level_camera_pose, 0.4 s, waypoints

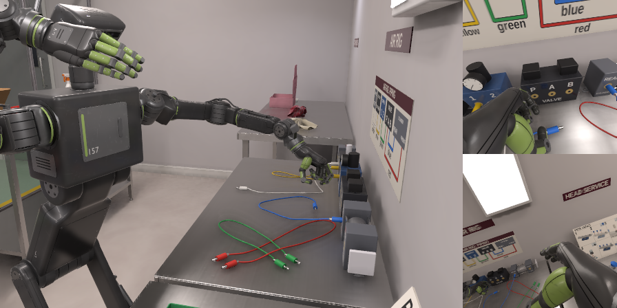R -222 39 785, 61 56 57, 73 -10 -68, 96, tips 15 -12 123, 21 106 124, 4 106 125, -13 107 122, -28 104 102. L 280 451 1175, -5 88 -48, -100 -4 3, 12, tips 17 -27 106, 17 -66 108, 7 -43 74, -10 -40 66, -21 -39 59. Base. Camera 520, 0 28 96, 100 0 0
R445510446561556557573490432096t500500500i500500500m500500500r500500500l500500500 L570613544495588452400496503012t500500500i500500500m500500500r500500500l500500500 B500500500

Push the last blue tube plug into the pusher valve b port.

L570621547493587451401499512013t500501500m500500499
